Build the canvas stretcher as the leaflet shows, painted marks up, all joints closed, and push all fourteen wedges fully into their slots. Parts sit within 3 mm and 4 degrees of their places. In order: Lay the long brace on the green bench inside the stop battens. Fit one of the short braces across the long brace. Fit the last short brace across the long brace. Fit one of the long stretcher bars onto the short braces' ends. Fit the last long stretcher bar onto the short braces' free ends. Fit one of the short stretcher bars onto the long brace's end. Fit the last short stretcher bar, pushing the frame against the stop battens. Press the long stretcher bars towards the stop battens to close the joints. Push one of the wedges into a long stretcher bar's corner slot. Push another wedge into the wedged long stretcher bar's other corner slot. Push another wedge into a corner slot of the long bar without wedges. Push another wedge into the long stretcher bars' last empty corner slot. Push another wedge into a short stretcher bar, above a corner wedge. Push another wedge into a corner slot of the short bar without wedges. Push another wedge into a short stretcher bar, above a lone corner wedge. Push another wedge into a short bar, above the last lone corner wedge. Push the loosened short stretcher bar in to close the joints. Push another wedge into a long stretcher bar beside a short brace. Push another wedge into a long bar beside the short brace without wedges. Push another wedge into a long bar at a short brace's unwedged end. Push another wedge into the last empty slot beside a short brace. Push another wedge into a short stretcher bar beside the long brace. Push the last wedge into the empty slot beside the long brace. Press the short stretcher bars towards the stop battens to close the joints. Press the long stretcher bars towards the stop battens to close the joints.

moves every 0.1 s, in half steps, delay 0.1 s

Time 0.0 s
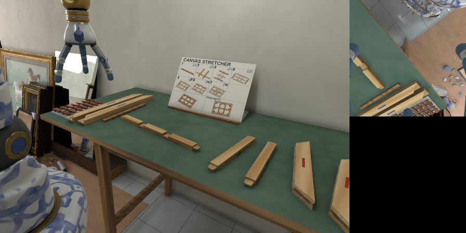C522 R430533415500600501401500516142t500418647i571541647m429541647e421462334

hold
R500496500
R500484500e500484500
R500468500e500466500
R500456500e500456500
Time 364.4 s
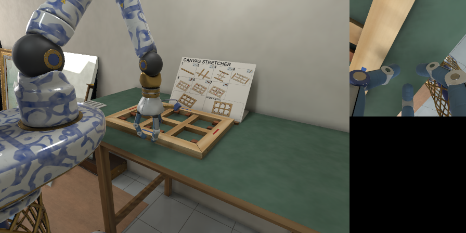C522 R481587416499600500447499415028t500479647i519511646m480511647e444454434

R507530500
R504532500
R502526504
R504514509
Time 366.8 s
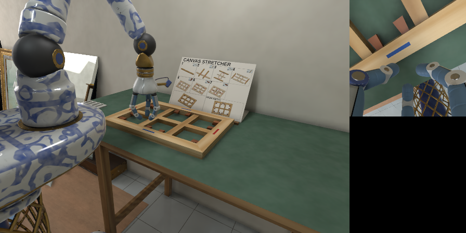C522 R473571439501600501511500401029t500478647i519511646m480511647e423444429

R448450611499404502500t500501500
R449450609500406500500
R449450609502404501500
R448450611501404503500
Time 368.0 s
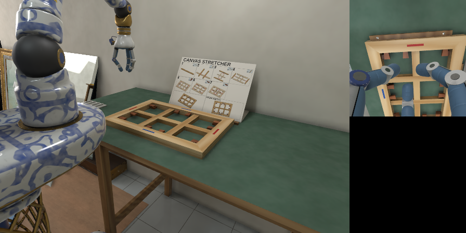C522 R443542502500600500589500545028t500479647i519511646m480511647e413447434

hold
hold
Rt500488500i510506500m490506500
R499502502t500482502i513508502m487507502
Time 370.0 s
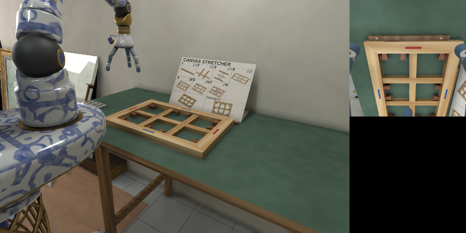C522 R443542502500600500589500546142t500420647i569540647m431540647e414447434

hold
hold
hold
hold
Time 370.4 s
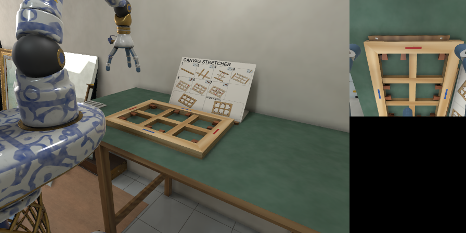C522 R443542502500600500589500546142t500420647i569540647m431540647e414447434

done
